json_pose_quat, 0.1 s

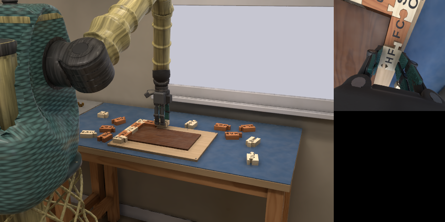R 745 -214 57, 0 0 -100, 99 -10 0, 43. Base. Camera -841 -752 678, 90 29 -33, 30 -95 -1
{"arm": {"position": [0.745, -0.214, 0.057], "rotation": [0.001, 0.742, 0.671, 0.002], "gripper": 0.043}, "base": [0.000, 0.000, 0.000]}

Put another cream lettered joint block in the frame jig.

{"arm": {"position": [0.746, -0.214, 0.052], "gripper": 0.033}}
